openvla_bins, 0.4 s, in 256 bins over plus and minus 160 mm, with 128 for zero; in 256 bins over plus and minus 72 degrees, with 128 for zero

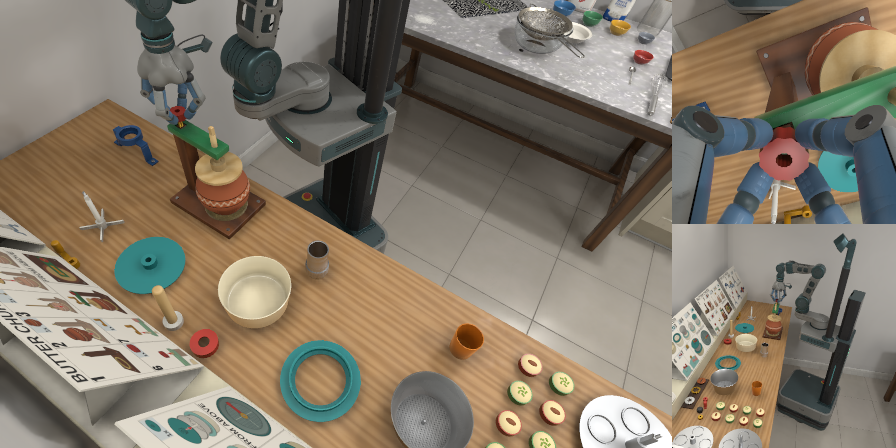R -364 -259 993, -7 61 79, -15 77 -62, 31, tips 0 -25 157, 25 0 156, 0 25 156, -25 0 156. Base. Camera 921, 7 -61 -79

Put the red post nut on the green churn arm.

128 132 134 128 128 128 26 128 128 128 128 128 128 129 129 128 128 128 128 128 128 128
